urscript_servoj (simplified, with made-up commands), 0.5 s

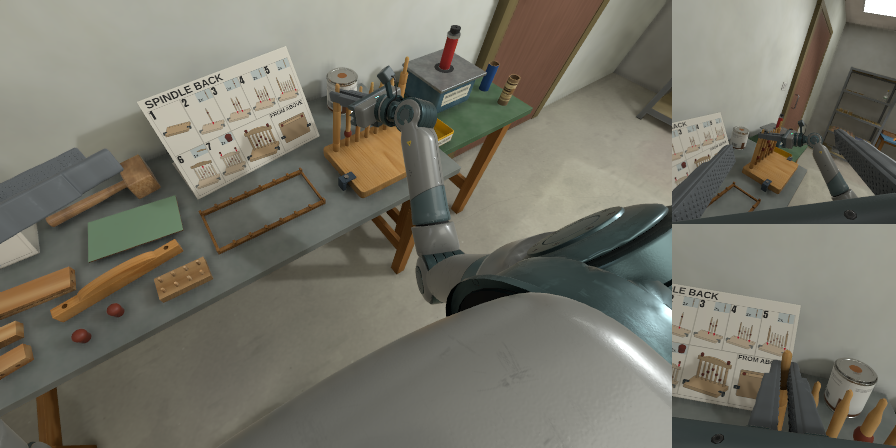R joints 18 16 22 102 -136 58 150, 741 -434 222, 95 16 -27, 17 -99 1, 10. L joints 27 17 3 143 -101 79 20, 475 67 457, 38 -92 -7, -82 -37 44, 128. Torso joints 773. Base. Camera 110 -36 707, 48 -30 -82, -53 -85 0
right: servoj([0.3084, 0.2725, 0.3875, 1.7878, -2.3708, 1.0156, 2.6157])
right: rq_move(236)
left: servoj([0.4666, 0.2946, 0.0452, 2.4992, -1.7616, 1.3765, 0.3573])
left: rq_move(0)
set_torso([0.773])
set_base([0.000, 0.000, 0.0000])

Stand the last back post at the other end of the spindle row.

right: servoj([0.3297, 0.2884, 0.3707, 1.7967, -2.4060, 1.0754, 2.6691])
right: rq_move(254)
left: servoj([0.4716, 0.2954, 0.0455, 2.5029, -1.7618, 1.3783, 0.3644])
set_torso([0.772])
set_base([0.000, 0.000, 0.0004])
